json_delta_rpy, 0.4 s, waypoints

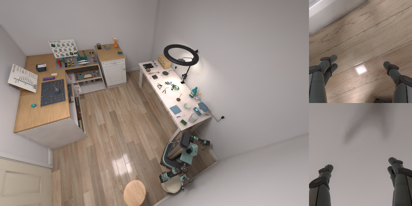R 102 -430 742, 79 -46 -39, 52 85 5, 126, tips 0 -75 146, 12 74 147, -12 74 147. L 452 428 147, 0 0 -100, 34 -94 0, 110, tips 0 64 146, 12 -63 147, -12 -63 146. Base. Camera -481 -689 2374, -13 59 -80, 91 39 14

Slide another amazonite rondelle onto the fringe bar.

{"right": {"position": {"x": -0.2, "y": 0.2, "z": 0.1}}, "left": {"position": {"x": 16.2, "y": -15.8, "z": 18.0}, "rotation": {"roll": 0.0, "pitch": 0.1, "yaw": 27.4}, "thumb": {"thumb_x": 0.0, "thumb_y": -0.3, "thumb_z": 0.1}, "index": {"index_x": 0.0, "index_y": -0.3, "index_z": -0.3}, "middle": {"middle_x": 0.0, "middle_y": 0.2, "middle_z": 0.7}}, "base": {"forward": -0.2, "left": 0.1, "turn_left": 0.0}}
